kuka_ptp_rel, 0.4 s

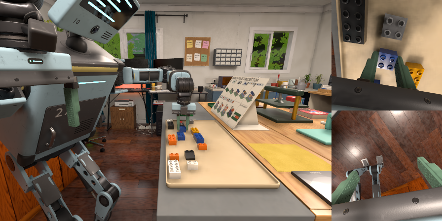R joints 150 65 -95 122 -68 101 -121, 404 -299 1002, -1 0 -100, 0 -100 0, 110. L joints 125 59 -100 116 89 -83 -11, 461 283 826, -1 0 -100, 93 37 -1, 31. Torso joints 334. Base. Camera 689 -438 1097, -39 89 -24, 91 41 1

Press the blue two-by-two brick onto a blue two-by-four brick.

L: PTP_REL {A1 1.16, A2 0.33, A3 1.08, A4 0.39, A5 1.39, A6 -1.62, A7 -0.06}
L: GRIP(1.2)
